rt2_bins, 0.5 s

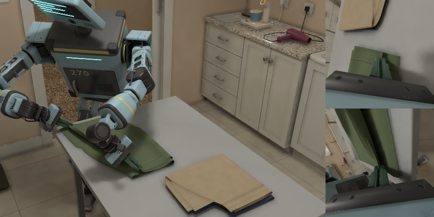R 398 -16 826, -51 61 -61, 39 -46 -80, 4. L 656 354 832, -12 67 -73, 51 -59 -63, 5. Base. Camera 1803 597 1723, -87 -11 -48, -14 99 2

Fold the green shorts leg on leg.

0 129 127 126 128 130 128 241 129 127 126 128 130 128 255 128 128 128
